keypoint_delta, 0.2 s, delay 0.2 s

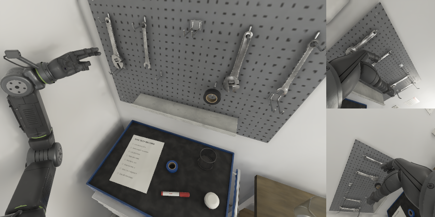R 300 211 94, -59 -12 80, 74 32 59, 81, tips 13 -10 103, 18 89 104, 3 90 105, -11 90 102, -24 88 86. L -231 214 424, 98 -10 -16, -16 -3 -99, 81, tips 13 11 103, 20 -89 104, 5 -89 105, -8 -34 57, -18 -32 51. Camera 1780, -3 72 70, 100 4 0

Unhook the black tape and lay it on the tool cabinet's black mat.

R500501501 L609498488479587479508516460t500500500i500500500m500500500r500500499l500500500
